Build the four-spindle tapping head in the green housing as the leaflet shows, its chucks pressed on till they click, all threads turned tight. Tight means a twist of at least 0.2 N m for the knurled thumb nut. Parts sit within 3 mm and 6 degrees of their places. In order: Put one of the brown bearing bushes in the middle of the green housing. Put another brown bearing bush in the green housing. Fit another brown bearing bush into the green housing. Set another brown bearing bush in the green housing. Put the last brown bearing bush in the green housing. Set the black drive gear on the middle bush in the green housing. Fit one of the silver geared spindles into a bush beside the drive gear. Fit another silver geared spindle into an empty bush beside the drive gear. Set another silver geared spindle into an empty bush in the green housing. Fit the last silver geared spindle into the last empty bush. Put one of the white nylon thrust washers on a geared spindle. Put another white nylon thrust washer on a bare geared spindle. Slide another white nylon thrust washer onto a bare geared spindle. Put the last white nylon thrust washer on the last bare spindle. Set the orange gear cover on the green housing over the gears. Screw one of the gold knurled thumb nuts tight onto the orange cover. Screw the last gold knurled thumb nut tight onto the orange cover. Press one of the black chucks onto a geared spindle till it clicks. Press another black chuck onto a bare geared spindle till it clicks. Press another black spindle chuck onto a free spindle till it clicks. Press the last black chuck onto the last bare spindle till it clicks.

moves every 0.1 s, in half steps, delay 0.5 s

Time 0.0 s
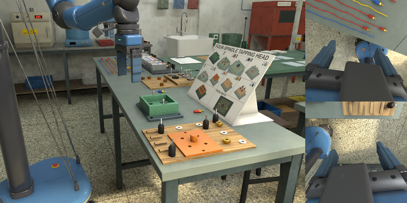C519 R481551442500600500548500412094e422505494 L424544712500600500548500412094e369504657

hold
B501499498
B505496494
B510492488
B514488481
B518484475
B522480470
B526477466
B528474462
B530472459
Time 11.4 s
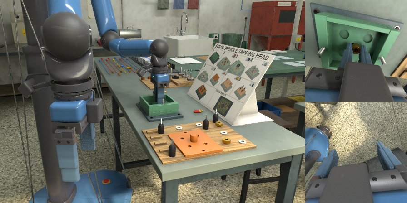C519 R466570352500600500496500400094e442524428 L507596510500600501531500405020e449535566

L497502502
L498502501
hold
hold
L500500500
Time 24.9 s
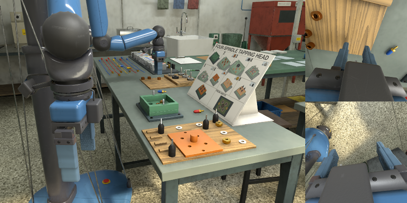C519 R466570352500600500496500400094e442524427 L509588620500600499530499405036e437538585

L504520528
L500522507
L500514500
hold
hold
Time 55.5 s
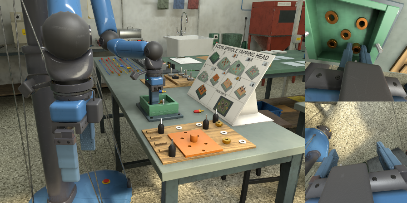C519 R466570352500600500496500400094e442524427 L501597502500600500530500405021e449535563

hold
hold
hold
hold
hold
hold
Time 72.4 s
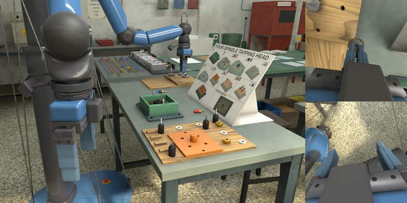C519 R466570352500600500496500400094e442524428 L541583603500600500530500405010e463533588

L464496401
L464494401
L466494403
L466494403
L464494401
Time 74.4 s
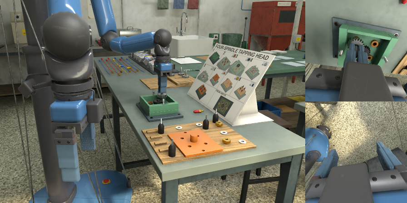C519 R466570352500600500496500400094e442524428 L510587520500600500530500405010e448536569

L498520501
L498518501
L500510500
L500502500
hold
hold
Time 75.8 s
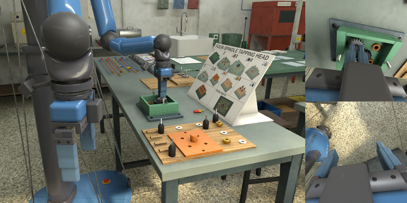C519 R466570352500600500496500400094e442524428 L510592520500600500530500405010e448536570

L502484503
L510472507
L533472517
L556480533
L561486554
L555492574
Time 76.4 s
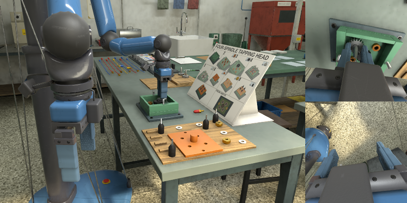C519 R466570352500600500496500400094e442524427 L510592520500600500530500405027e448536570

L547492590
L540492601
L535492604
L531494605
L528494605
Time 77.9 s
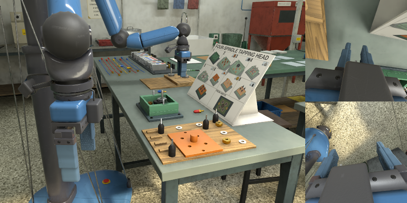C519 R466570352500600500496500400094e442524427 L540582586500600499530499405027e461534584

L523492606
L522494604
L522496597
L516500573
L511506550
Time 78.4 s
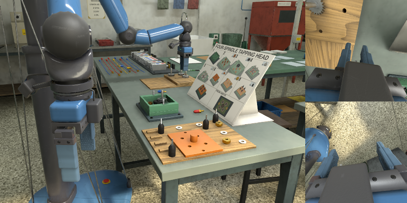C519 R466570352500600500496500400094e442524427 L546581615500600499530499405027e471529595

L505516524
L502520506
L499514498
hold
hold
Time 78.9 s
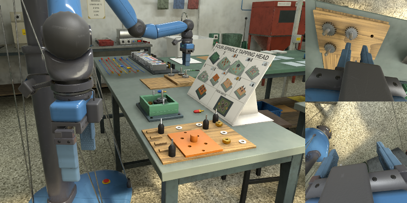C519 R466570352500600500496500400094e442524427 L552580640500600499530499405027e480521606

L500500500
L500502500
L500512500
L500526500
L500538500
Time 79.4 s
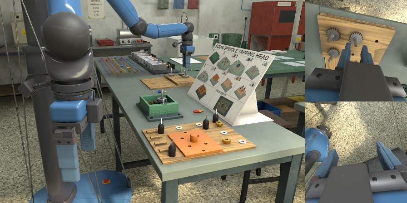C519 R466570352500600500496500400094e442524427 L552583642500600500530500405027e480520607

L500544500
L500536500
L500522500
L500510500
hold
hold
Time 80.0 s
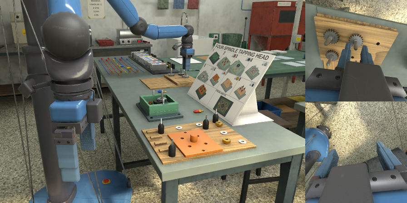C519 R466570352500600500496500400094e442524427 L552590642500600500530500405027e481520607

L498500501500500500474
hold
hold
hold
hold
hold
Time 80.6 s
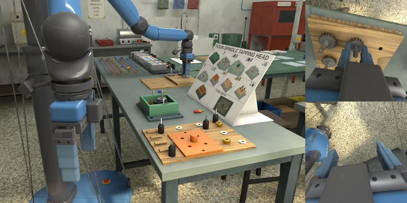C519 R466570352500600500496500400094e442524427 L552595642500600500530500405027e482519607

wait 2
L500480500
L499458498
L489438489
L478432474
L465450458
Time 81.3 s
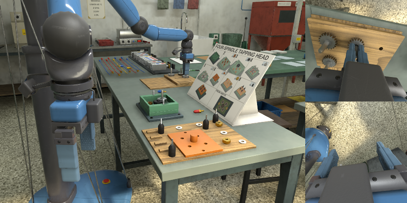C519 R466570352500600500496500400094e442524427 L552595642500600500530500405010e482519607

L458476442
L458492419
L464494404
L469496398
L471496396
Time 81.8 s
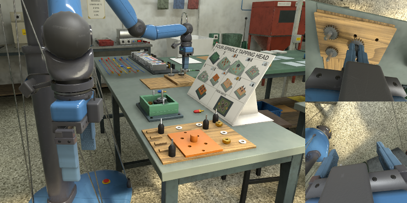C519 R466570352500600500496500400094e442524428 L549582638501600500530500405010e475525603

L472496395
L473496397
L475496396
L477496394
L478494396
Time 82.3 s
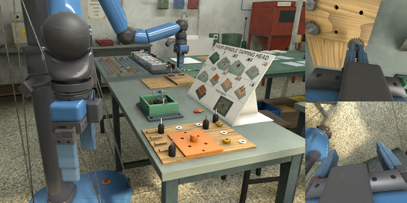C519 R466570352500600500496500400094e442524428 L539579614500600500530500405010e462533591

L478494396
L478496396
L477496394
L479496395
L479496395
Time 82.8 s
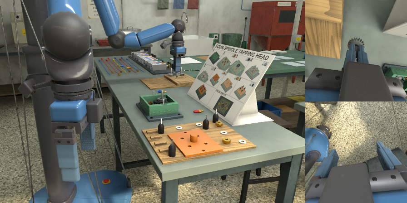C519 R466570352500600500496500400094e442524428 L532578586500600501530500405010e453536582

L479494395
L479494395
L479494395
L479496395
L481496393
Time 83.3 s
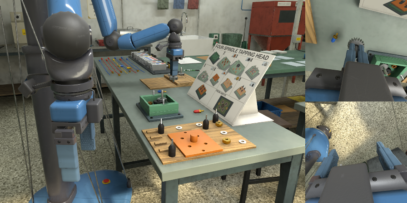C519 R466570352500600500496500400094e442524428 L525577557500600501530501405010e450537577

L479498395
L480506402
L483516415
L490532445
L496544475
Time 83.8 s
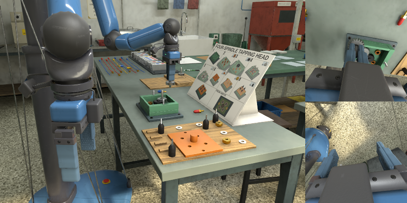C519 R466570352500600500496500400094e442524428 L519576528500600501530501405010e453535568

L498542494
L500530500
L501516502
hold
hold
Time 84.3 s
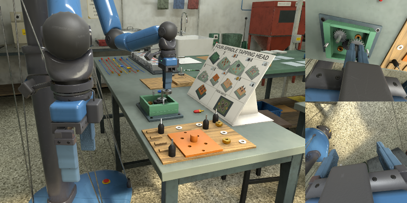C519 R466570352500600500496500400094e442524428 L515582507500600501530501405010e456532560

hold
L500508500
L500518500
L500520500
L498516501
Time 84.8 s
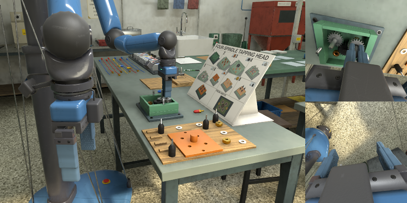C519 R466570352500600500496500400094e442524428 L515587507500600500530500405010e456533560

L498510501
hold
hold
L500502500500500500517
hold
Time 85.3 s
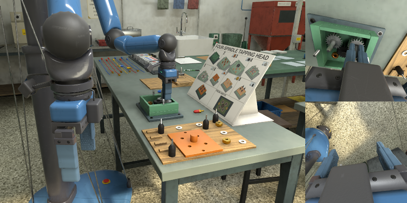C519 R466570352500600500496500400094e442524427 L515591507500600500530500405010e456533560

hold
hold
hold
hold
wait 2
L502486503
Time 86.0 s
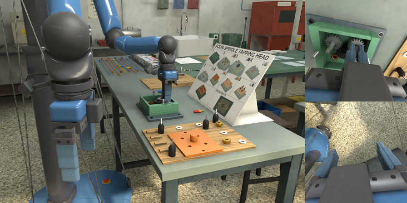C519 R466570352500600500496500400094e442524428 L515592507500600500530500405015e456533560

L512474506
L542474515
L572478531
L583486545
L578492556
L560494575
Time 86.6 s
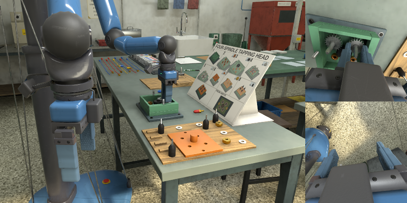C519 R466570352500600500496500400094e442524427 L515590507500600500530500405027e456532560

L540492595
L522492607
L511492610
L506494609
L503496609
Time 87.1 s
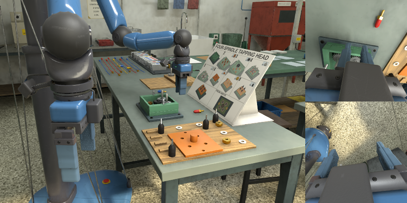C519 R466570352500600500496500400094e442524427 L534586518500600500530500405027e466529562

L499496610
L496494609
L493494609
L491494610
L490494611
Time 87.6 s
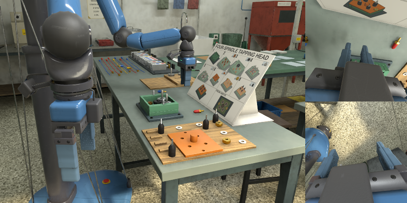C519 R466570352500600500496500400094e442524428 L539584547500600500530499405027e463533573

L491494610
L490496609
L490496609
L487494608
L489494610
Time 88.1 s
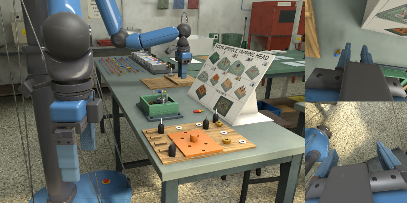C519 R466570352500600500496500400094e442524427 L537583578500600499530499405027e458535582

L489494610
L489494610
L490494609
L490494609
L489496607
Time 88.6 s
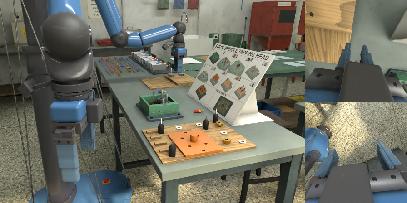C519 R466570352500600500496500400094e442524427 L535581608500600499530499405027e458534590

L490498601
L493500579
L495506552
L497516525
L499520506
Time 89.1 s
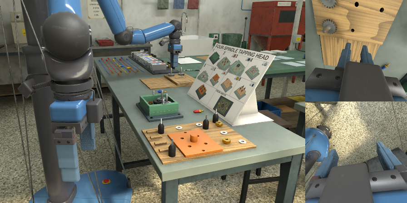C519 R466570352500600500496500400094e442524427 L532580638500600499530499405027e463531601

L500514497
hold
L500500500
hold
L500502500
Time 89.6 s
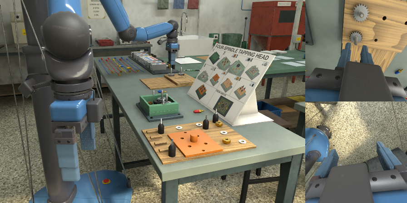C519 R466570352500600500496500400094e442524427 L530582653500600500530500405027e465529607

L500512500
L500524500
L500536500
L500544500
L500538500
L500524500
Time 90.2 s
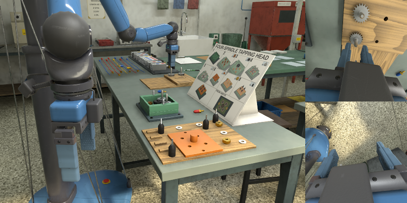C519 R466570352500600500496500400094e442524428 L530584653500600500530500405027e465529607

L498510501
hold
L499500498
L499500498500500500474
L500500500
